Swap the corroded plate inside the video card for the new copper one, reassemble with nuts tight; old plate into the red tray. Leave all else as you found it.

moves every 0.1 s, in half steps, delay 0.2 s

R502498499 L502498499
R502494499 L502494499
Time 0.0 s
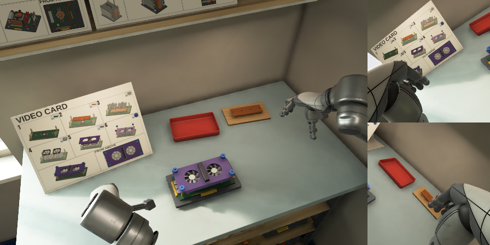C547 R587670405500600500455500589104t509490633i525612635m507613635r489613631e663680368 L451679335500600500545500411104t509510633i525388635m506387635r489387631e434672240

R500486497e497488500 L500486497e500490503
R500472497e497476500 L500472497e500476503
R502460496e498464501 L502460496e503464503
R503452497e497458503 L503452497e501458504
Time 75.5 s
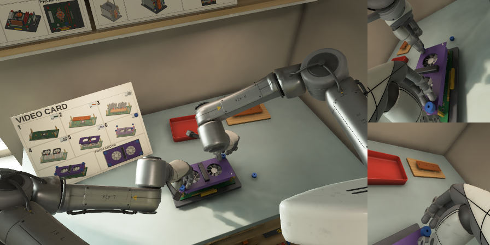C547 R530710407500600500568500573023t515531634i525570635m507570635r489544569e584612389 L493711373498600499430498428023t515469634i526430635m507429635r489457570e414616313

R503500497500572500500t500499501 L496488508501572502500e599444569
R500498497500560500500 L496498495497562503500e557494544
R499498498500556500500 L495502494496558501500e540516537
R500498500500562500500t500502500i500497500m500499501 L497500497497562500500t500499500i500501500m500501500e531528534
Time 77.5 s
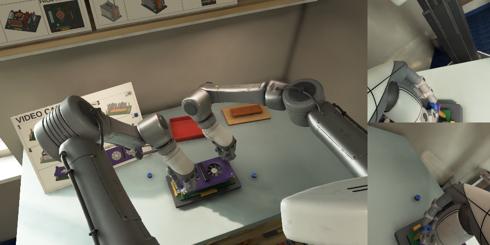C547 R530710408501600500579500438006t517541633i525562634m506566635r489545562e579633388 L492710375500600500421500561007t517460633i525436635m506438634r489456565e444601339

R498498494501392502500t500513495i498495498m500490496 L501498494501390502500t501478491
R501498494503384500500t500512496i499496499m499491497 L501498494503382500500t501477491i498512496r500499499
R502498496500382500500t499510497i499496499m500493497 L502500496502382499500t501477491r500499499
R505498496500382500500t499510497i499497499m500492497 L503500497502384499500t501478491i498511496
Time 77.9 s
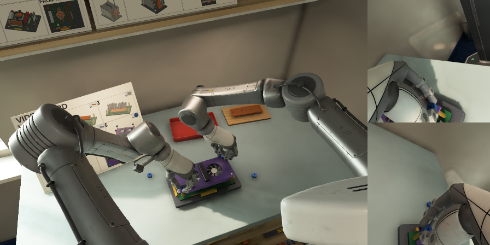C547 R530710407500600500599500484007t517541633i526561635m506566635r489547560e578626388 L492710374499600499401499516007t517461633i525437634m506438634r489455561e434600331

R505498496500380500500t499509497m500493497 L506500498502382499500t500479492m500508496
R506498498500382500500t499508497i499498499m500494498e542444502 L506500498503382500500t500481493i498509497m500507497e465548476
R506498498500382500500t499507497m500495498 L504500499501382502500t500482493i499508497m500506497
R507498499500380500500t499508497 L504500499501382502500t500483494e519544536
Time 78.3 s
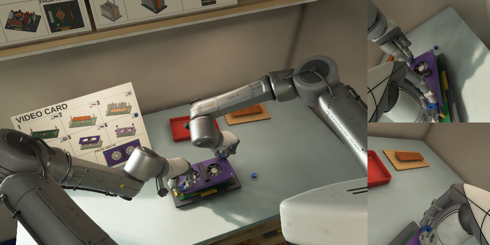C547 R530710407500600500574501567008t517539634i525562635m507565635r489547560e583614389 L493710374500600499426499433007t517461633i525437634m506439634r489454560e420603318

R506498501501382502500t499512496i499497499m500494497 L507500499501382502500t499484494i499508497m500506497e545538562
R506498501501382502500t500517494i499495498m500492496 L507500499501382502500t499486495i498507498m500506498e567534577
R508498501500382500500t500508497i500498499m500496498 L506500501501382502500t500493498i499503499m500503499e580530579
R508498501498382501500t500499500i500501500m500500501e552462488 L506500501500384503500t500499500i501500500m500501500e585526576
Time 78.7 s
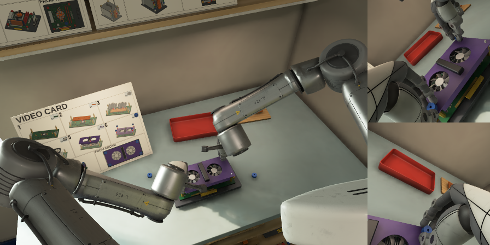C547 R530710406501600500494500600009t517538633i525561634m507564635r489547560e598604389 L493710374501600499507499400007t517461633i526437634m507438634r489454560e423612324

R507498502500412503500m500501500 L504500499498414504500t500500499i500499500m500499500
R504496502501462504500t500499500i500501500m500501500 L504500499498462504500t500500499i500499500
Rt500499500i500501500m500502500 Lt500500499i499499500m500499500
Rt500499500i500502500m500502500 Lt500501500i500498500m500499500
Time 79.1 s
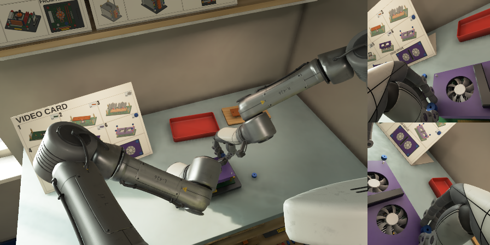C547 R531710406501600500424501565011t516537633i525563635m507565635r489547560e608596387 L493710374501600500577499436010t516463633i526436635m507436635r489454560e437617338

R500498497500530500500t499496500i500504500m500504500 L502498499501530502500t499504500i500495499m500496499
R500498497499576498500m500503500e494540512 L502498499500576500500m500496499e454484462
R500498497500604500500t500498500 L499498496502606499500t500502500i500498500e430476439
R495496497502614499500i500501500r500499501 L495498494502616499500r500500501
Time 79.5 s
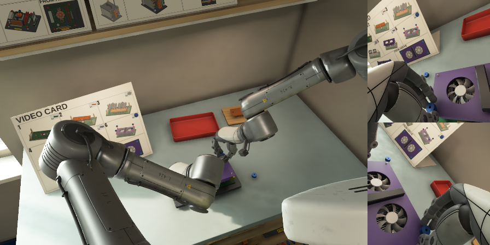C547 R531710407500600500427500568016t516535634i526566635m507568635r489547560e610598387 L493710374500600500573500432014t516464633i526433635m507434635r489454560e437617338

R493498495502618499500t500499500i500502500r500498505 L495498494500618497500t500501501i500500501m500499501r500502504e425478420
R496500498503618497500m500501500r500497507 L496498495500618497500t500502501i500499501m500499501r500501506e442472429
R499500498502618496500t500498501i500502501r500497507 L499498498500620497500m500499501r500501506
R502500499500618497500r500499506 L499498498500620497500i500499500r500501506
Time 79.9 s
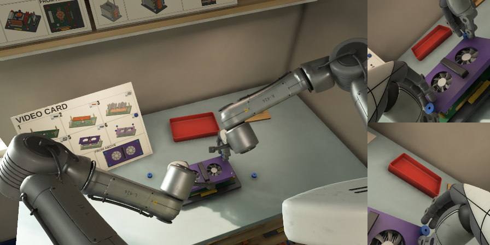C547 R531710407499600499502501600020t516533634i526568635m507570635r489546562e599605389 L493710374499600499499499400020t516467633i526431635m507431634r489454561e423611324

R502500499500618497500e434554494 L497496500499618496500t500501501r500501505
R502500499499618498500 L498496501497618497500m500499500
R500500500500618500500r500500501 L500496503499618498500e559480557
R503500500500618500500 L503496503499618498500r500500501e553516560
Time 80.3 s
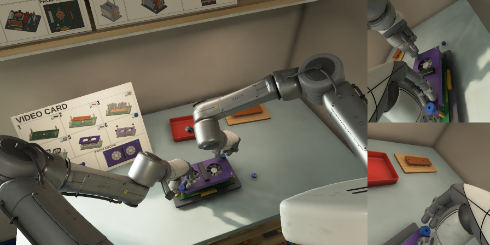C547 R530710407500600500580500561024t515531634i526570636m507571635r489544570e583615389 L493711374499600501420500439022t515469634i526430635m507430635r489456569e421603319

R503500500499618498500t501504500i500496500m500497501e477548493 L500498500497618500500t501496500i500503500m500503500e541554557
R503500500499616498500t501506500i500494500m500496501 L499500498497616503500t501494500i500504500m500504500
R500500500500590500500i500494500m500495500 L497502500497590503500t501494500i500504500m500504500
R504500499500544500500t500503499i500498499m500498499 L503498500497544503500i500504500m500504500
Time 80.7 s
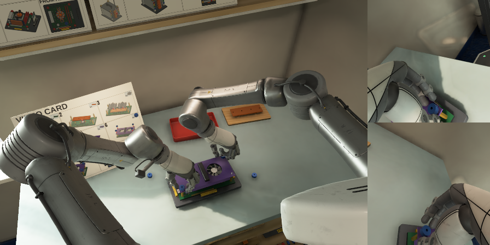C547 R530710407500600500597500475022t515532634i526570636m507570635r489544571e578627388 L493710375501600502403501525022t515468635i526430635m507430635r489456571e431604330

Rt501510497i499494498m500494498r500500498 Lt501494498i499503499m500503499r500500499
Rt502519493i498491497m499491496r500500497 Lt501485495i499507498m500506498r500500497
Rt502519493m499491496r500500497 Lt501484495
Rt501516494r500500497 Lt501485495i499506498m500506497r500500497
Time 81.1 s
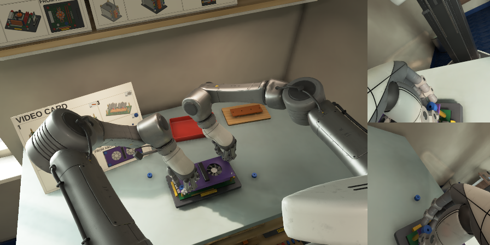C547 R530710408501600500579499439011t516538634i525564635m507566635r489544571e579632388 L492710375500600500421500561012t516463634i526435635m507435635r489456571e438607336

Rt501515495i499492497r500500497 Lt501485495i498507498m499507497r500500497
R502496496t501514495r500500497 L503496497t501486495r500500497
Rt501514495r500501497 Lt501487496i499507498r500500497
Rt500514495m500493497r500501497 L503496497t500488496m500505498r500499497
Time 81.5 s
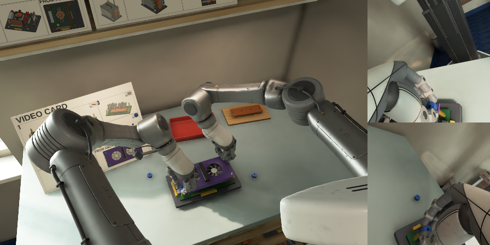C547 R530710407501600500579499439008t517540633i525563635m506564635r489544567e579632388 L492711375500600500421500561008t517460634i526435635m507436634r489456567e438607337

Rt500513496i499494498m500494498r500501497 Lt500489496i499506498r500499497
Rt500512496r500501497 Lt500490497i499505499m501503499r500499497
R502496496501492502500t500511496 L503496497500492500500t500492497i499504499e490518498
R502496496501452502500t500510497m500495498r500501499 L502496496500450500500t500493498m500502499r500499498e454518468
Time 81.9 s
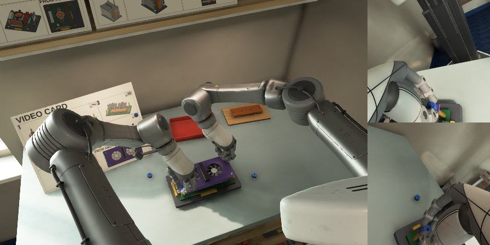C547 R530710407501600500579499439008t517540633i526562635m506564635r489545563e579632388 L492710375500600500421500561008t517461634i526436635m506436634r489455563e438607337

R499496496500406500500t499509497i499495498r500501499 L502498496500406500500t499493498i499503499
R498496494500386500500t499510497e483448495 L501496494502388499500t499493498
R501498494500382500500t499510497 L502496496502382499500t500493498i500502499m500501500r500499500
R505498496500382500500t499511496i498494498m500494497 L503498497502382499500t499493498r500500501
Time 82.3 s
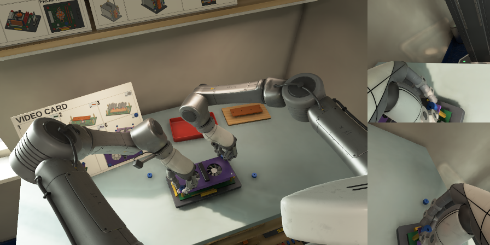C547 R530710407500600500596500471008t517539633i526562635m506564635r489546560e577627388 L493711374499600499404500529009t516462634i526436635m507436634r489454560e430608330

R505496496500382500500t499511496 L506496498502382499500t500492498
R503496497500382500500t499511496 L506496498503382500500t500492497m500502499
R504496499500382500500t499512496i499493498 L506496498503382500500t500491497e509498508
R506496498501384502500t499514495i499492497m500493497e560452501 L507498499503382500500t500492498e500542516
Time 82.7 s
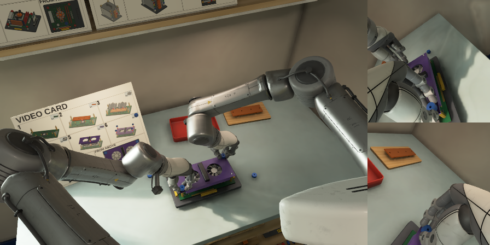C547 R530710407500600499582500557008t517540633i525563635m506564635r489546560e581614388 L493710374500600499418500443010t516462634i526436635m507436635r489454561e422602320

R506498498501384502500t499515495 L503500497500382503500t500488496i499502499
R504496499500384500500t499515495 L502500496498384504500t501484495i499504499m500503499r500499499
R506496501498382501500t499511496i499495498m500495498e586474498 L506500498500384503500t500490497i499503499m500503499
R506498501500384503500t500504499i500498500m500498500e571468492 L507500499501384504500t500498500i500502500m500501500r499500500
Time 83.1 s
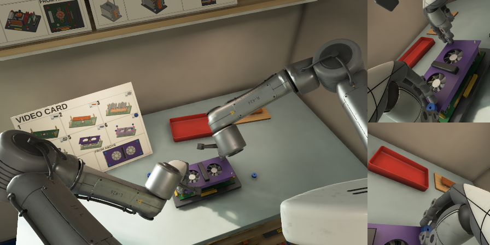C547 R530710406501600500507500600007t517539633i526562634m506564635r489546560e594603388 L493710374502600499494499400009t516462634i526437634m507436634r489454561e424606324

R504498499500394503500t500500499i500501500m500501500 L504498499499392506500t500502501i501500500m500500499r500501501
R504496499500432503500t500499500 L503498497498432504500t500502500i500499500m500499500
R503496500500474503500i500501500m500501500 L503500497500474503500
R500496500498496501500t500499500i500501500m500501500 Lt500502500i500498500m500499500
